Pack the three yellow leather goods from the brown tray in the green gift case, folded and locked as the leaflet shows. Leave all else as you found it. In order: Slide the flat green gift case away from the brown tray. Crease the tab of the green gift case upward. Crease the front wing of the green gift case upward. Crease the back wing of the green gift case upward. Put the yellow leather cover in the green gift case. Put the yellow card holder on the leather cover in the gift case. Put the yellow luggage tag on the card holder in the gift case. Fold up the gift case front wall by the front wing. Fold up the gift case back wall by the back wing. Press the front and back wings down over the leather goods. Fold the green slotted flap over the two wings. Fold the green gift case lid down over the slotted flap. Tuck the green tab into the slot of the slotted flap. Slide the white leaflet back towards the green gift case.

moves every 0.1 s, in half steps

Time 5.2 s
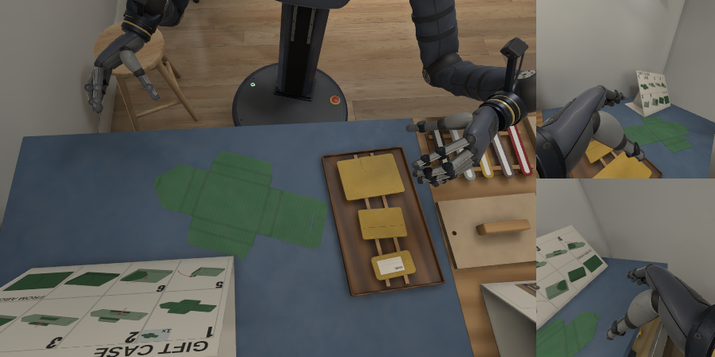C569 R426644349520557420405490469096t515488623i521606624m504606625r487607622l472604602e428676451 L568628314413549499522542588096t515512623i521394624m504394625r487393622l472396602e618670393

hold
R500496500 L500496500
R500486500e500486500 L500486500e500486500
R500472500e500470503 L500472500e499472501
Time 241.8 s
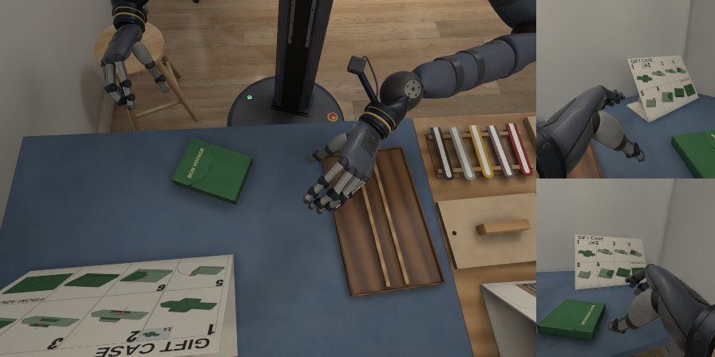C569 R440637348537567436454453425086t516496625i518596627m504597626r488588624l473576610e411619475 L521638302431567474512547588096t515512623i521394624m504394625r488393621l473399604e632616368

Rm500510499l499527493
Rt500496499r500508499l500509495
hold
Rm500501500
Rt500499500
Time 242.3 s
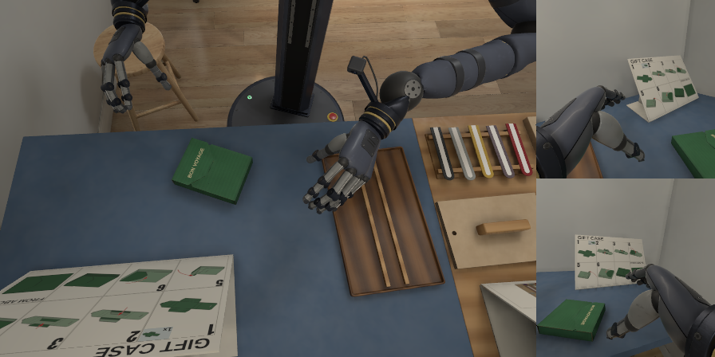C569 R440637348537567436454453425096t515488623i521604625m504607625r488606622l473601604e411619475 L521638302431567474512547588096t515512623i521394624m504394625r488393621l473399604e632616368

hold
hold
hold
hold
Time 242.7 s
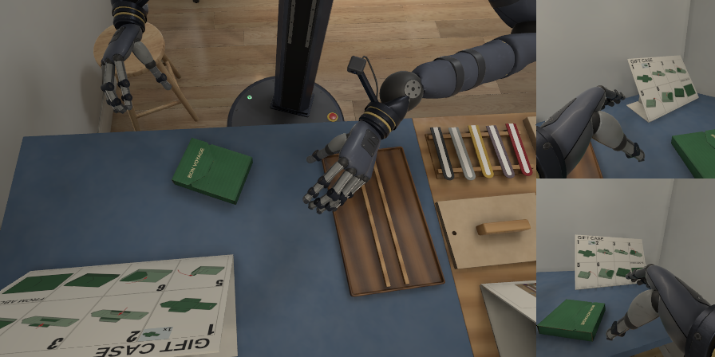C569 R440637348537567436454453425096t515487623i521604625m504607625r488606622l472601604e411619475 L521638302431567474512547588096t515512623i521394624m504394625r488393621l473399604e632616368

hold
hold
hold
hold
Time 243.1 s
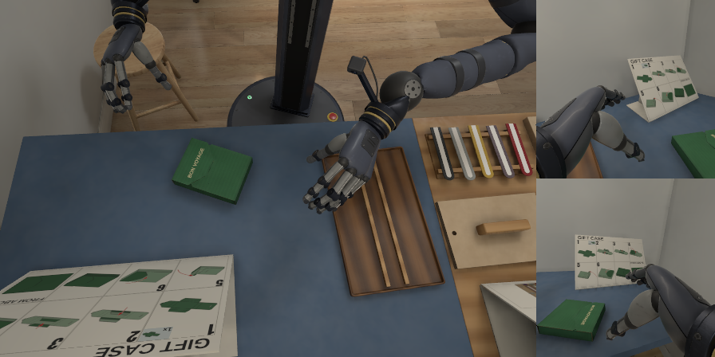C569 R440637348537567436454453425096t515488623i521604625m504607625r488606622l472601604e411619475 L521638302431567474512547588096t515512623i521394624m504394625r488393621l473399604e632616368

hold
hold
hold
hold
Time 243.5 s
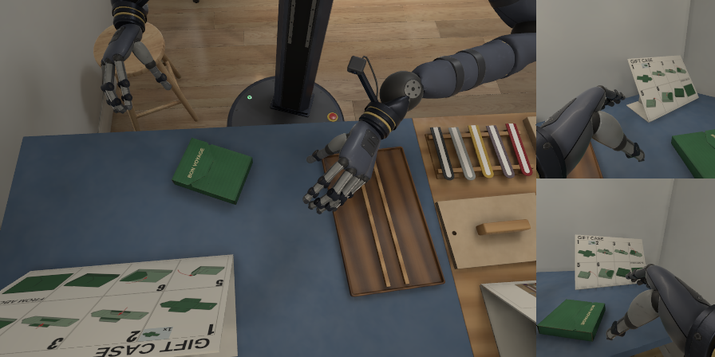C569 R440637348537567436454453425096t515488623i521604625m504607625r488606622l472601604e411619475 L521638302431567474512547588096t515512623i521394624m504394625r488393621l473399604e632616368

done
